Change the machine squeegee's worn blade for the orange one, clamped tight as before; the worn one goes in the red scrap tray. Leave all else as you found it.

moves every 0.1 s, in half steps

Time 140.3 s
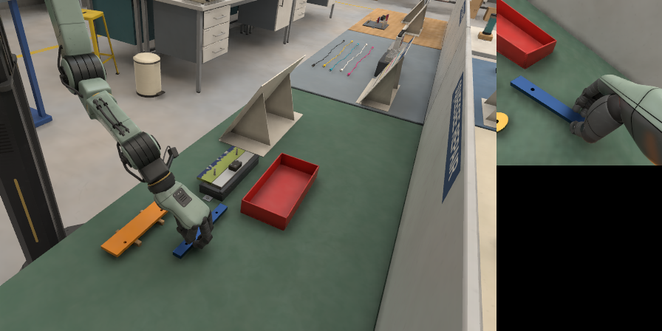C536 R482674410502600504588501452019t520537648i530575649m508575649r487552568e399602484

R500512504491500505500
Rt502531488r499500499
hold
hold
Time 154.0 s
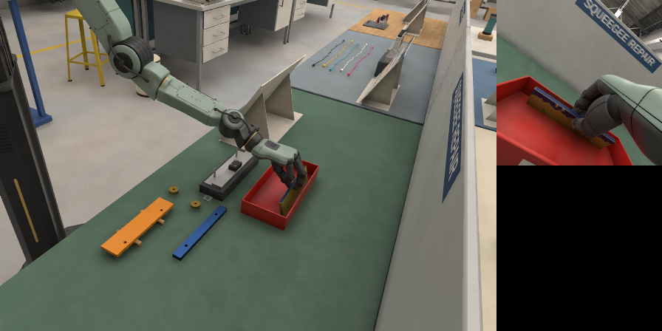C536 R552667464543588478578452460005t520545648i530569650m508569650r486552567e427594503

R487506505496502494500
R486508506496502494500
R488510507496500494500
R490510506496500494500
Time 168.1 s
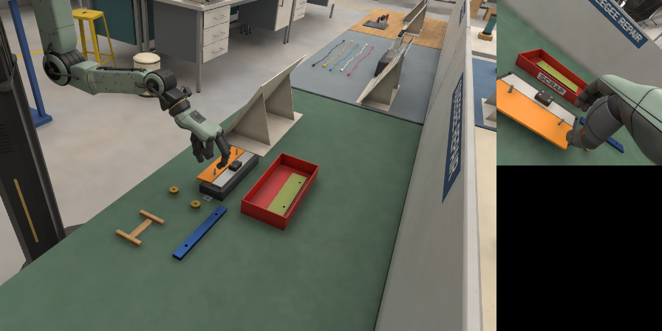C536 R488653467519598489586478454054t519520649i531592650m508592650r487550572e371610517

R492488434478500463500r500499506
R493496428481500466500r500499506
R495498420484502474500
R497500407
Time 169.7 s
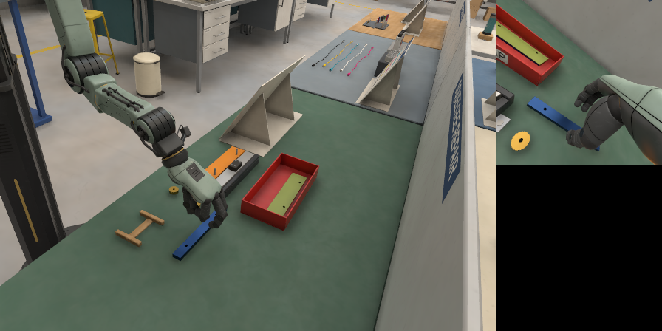C536 R488664420500600500588500452054t519520649i531592650m508592650r487549580e398604491

R498530499500502500500t500504500i500495500m500496500
R498536499t500508500i500492500m500493500
R500536500500502500500t500510500i500494500m500490500
R500532500t500504500i500494500m500496500
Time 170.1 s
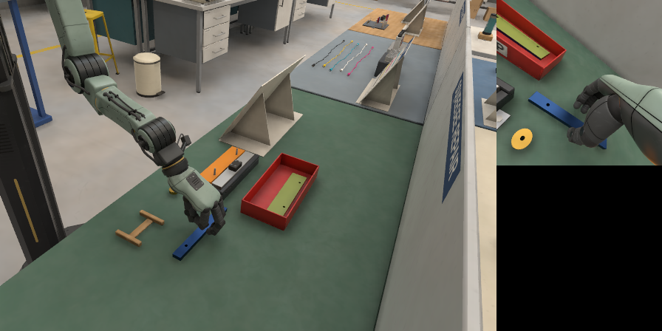C536 R487672420499600501587501451040t520526649i531586650m508586650r487549580e398604490

R499526502t500503500m500496500
R500516500m500499500
R500510500t501511498i499494499m500494499r500500498
Rt500501500i500499500m500499500r500499500
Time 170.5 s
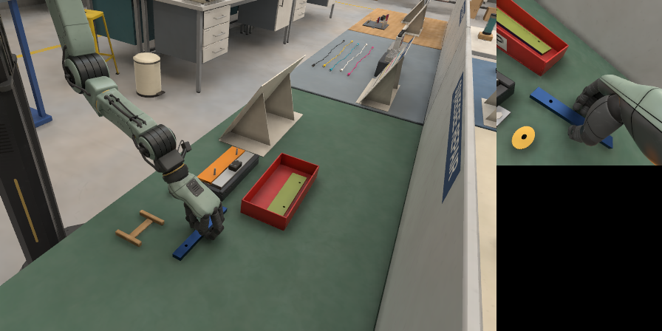C536 R488676420500600500587501451032t520531648i531582650m508582649r487549579e399604490

Rt500506499i499496499m500497499r500500499
Rt499496501i500502500m500502501r500500501
R500502500500500500500
Rt500498501i500500501m500500501
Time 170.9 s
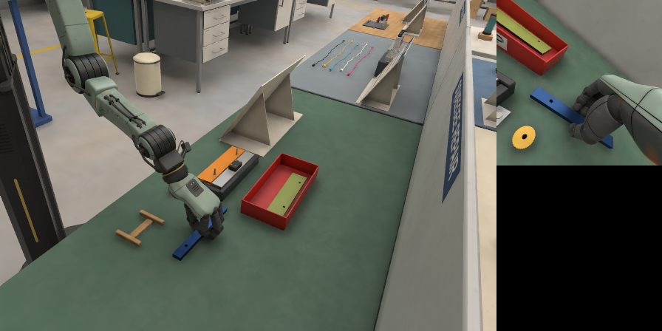C536 R487676420500600500587500451029t520533648i531581650m508581650r487549579e399604490

Rt500502500i500496500m500495500
Rt500503500
Rt500504500i500494500m500495500
Rt500499500i500495500m500495500
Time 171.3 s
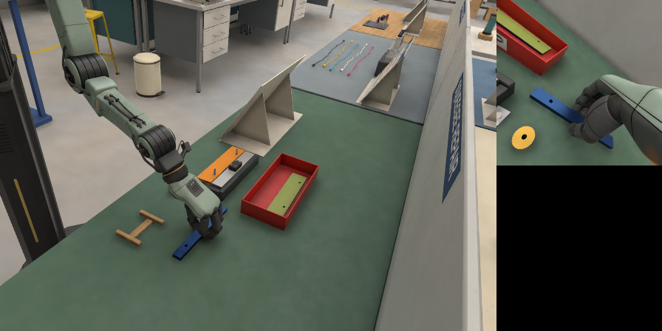C536 R487676420500600500587500451024t520534649i531578650m508577650r487549580e399604490

Ri500495500m500499500
Rt499500500i500498500
Rt501510498i499495498m500495498r500500499
Rt502520495i499491497m499491496r500500496
Rt503526492i498487496m499487495
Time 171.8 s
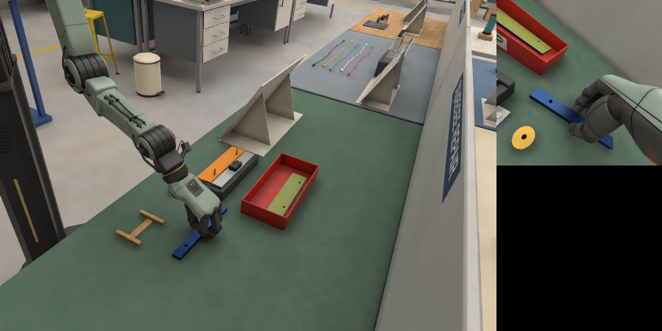C536 R487676420500600500587500451021t520535648i531575650m508575650r487549578e399604490

Rr500500496
Ri498487496r500500497
Rr500500497
Rr500501497
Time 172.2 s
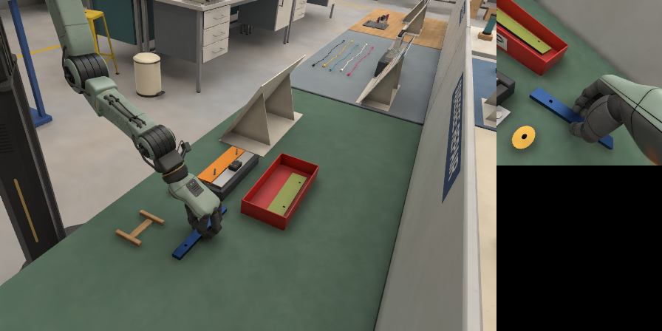C536 R487676420500600500587500451019t520536648i531574650m508574650r487549573e399604490

Rt502525492r500501497
R500500500
R500484500r500501497
R500464500
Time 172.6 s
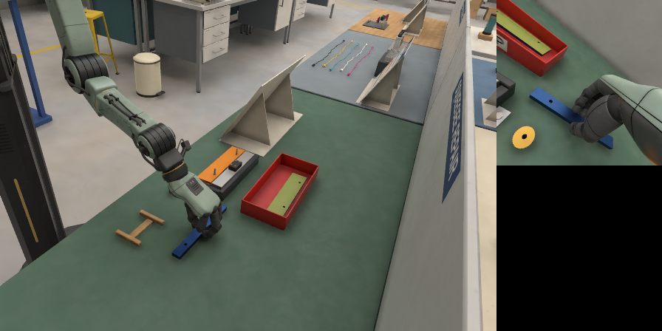C536 R487674420500600500587500451019t519536648i531574650m508574650r487550570e398604490

R500444500
R500432504r500501498
R503426517
R508430533
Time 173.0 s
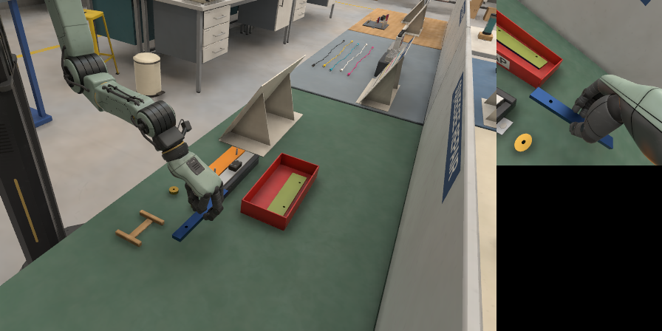C536 R488659423500600500587500451019t519536648i531574650m508574650r487551567e397605492

R514450558500498500500
R517474579
R518490591
R520496592
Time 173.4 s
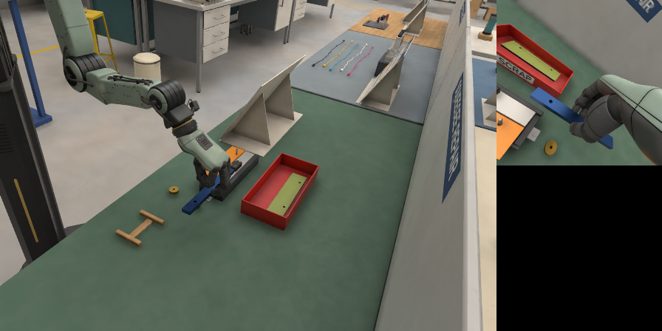C536 R492654440500600499587500451019t519536648i531574650m508574650r487551567e394607500

R520500592
R518500591
R518498591500498500500
R520498592
